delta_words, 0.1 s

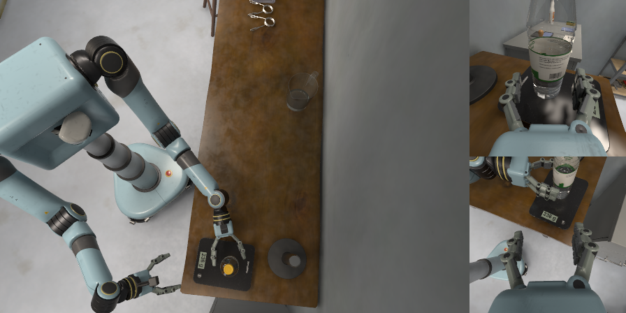R -225 1075 -96, 63 74 23, 32 2 -95, 86. L -33 1159 -68, 18 20 -96, -98 -1 -18, 90. Camera 1233, -1 96 27, 100 1 0

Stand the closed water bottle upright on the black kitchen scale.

R right 0 tipaway 0 L left 7 up 10 away 37 tipaway 2 cw 1
